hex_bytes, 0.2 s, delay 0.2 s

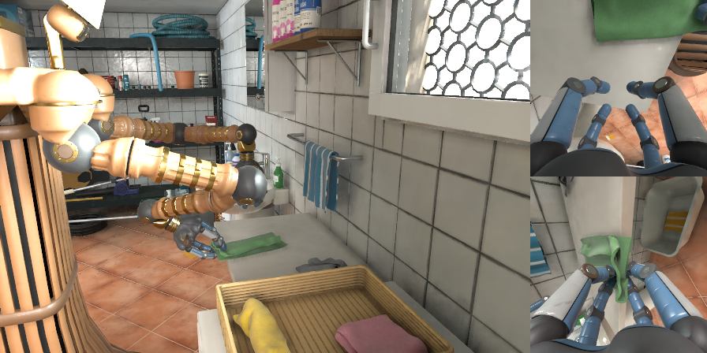R -172 596 1268, 78 59 21, -59 57 57, 8, tips 0 -14 180, 16 0 180, 2 14 181, -13 -4 181. L -76 494 1490, 0 100 0, -32 0 -95, 48, tips 0 34 179, 34 0 179, 0 -34 179, -34 0 179. Base. Camera 611, 0 25 97, 100 1 0

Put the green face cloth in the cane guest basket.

7EB7E97F47F5807801FFE800800800800800800800800800800800800800800800800800800C11800800800800800800800800800800800800800800800
